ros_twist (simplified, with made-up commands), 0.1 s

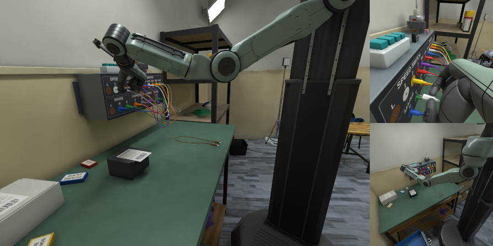R 506 -610 1107, 8 -53 -85, -96 -26 8, 0, tips 22 42 128, 25 67 131, 8 54 76, -13 51 68. Base. Camera 868 90 1173, -69 -67 -28, -69 73 -3

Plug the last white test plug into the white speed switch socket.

twist: {linear: {x: 0.000, y: 0.000, z: 0.000}, angular: {x: 0.00, y: 0.00, z: 0.00}}
gripper: {position: 0.000}
thumb: {thumb_x: 0.000, thumb_y: 0.000, thumb_z: 0.000}
index: {index_x: 0.000, index_y: 0.000, index_z: 0.000}
middle: {middle_x: 0.000, middle_y: 0.000, middle_z: 0.000}
ring: {ring_x: 0.000, ring_y: 0.000, ring_z: 0.000}
cmd_vel: {linear: {x: 0.000, y: 0.000}, angular: {z: 0.00}}
